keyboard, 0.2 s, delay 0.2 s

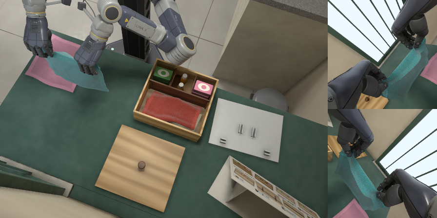R -362 835 528, -4 100 -8, 0 -8 -100, 0, tips 17 34 124, 21 50 126, 4 47 125, -13 47 121, -27 49 109. L -216 835 474, -4 100 -8, 64 9 76, 0, tips 18 -37 123, 21 -53 126, 3 -48 126, -12 -47 122, -27 -49 109. Base. Camera 1130, 6 93 36, 100 -7 0

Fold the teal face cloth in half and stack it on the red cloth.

R> d26 r7 w3 L> d26 r8 w3
